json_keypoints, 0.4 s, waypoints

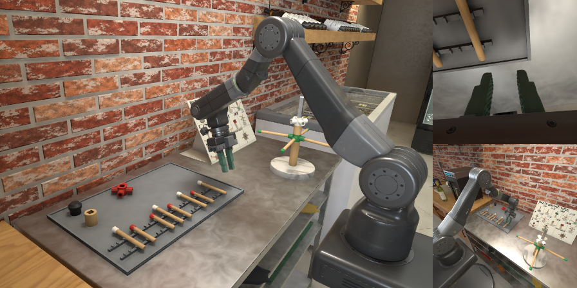R 576 -110 101, -35 3 -94, -9 -100 0, 28. Base. Camera 18 759 577, 54 -76 -35, -81 -59 5
{"arm": {"points": [617.5, -114.4, 213.9, 577.9, -86.6, 101.5, 573.8, -134.4, 101.4]}, "base": [0.0, 0.0, 0.000]}

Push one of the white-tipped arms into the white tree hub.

{"arm": {"points": [649.4, -69.3, 170.6, 598.8, -45.2, 61.8, 598.7, -93.2, 61.9]}, "base": [-0.2, -0.2, 0.000]}
